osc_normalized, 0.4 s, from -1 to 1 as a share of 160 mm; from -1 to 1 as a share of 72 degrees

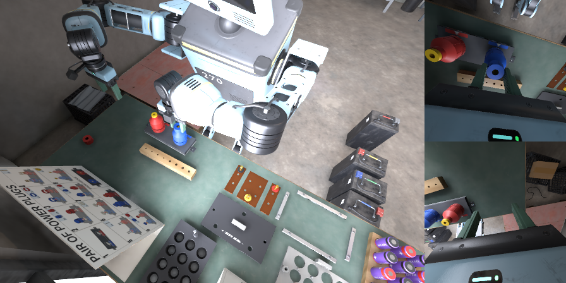R 377 -358 175, -1 0 -100, 0 -100 0, 70. L 346 -64 121, -1 0 -100, -3 100 0, 36. Base. Camera 686 270 754, -47 -25 -85, -51 86 3

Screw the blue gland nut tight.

[0.000, 0.000, 0.000, 0.000, 0.000, 0.000, -0.27, -0.001, 0.002, -0.002, -0.008, 0.000, -0.657, 0.44, 0.000, 0.000, 0.000]
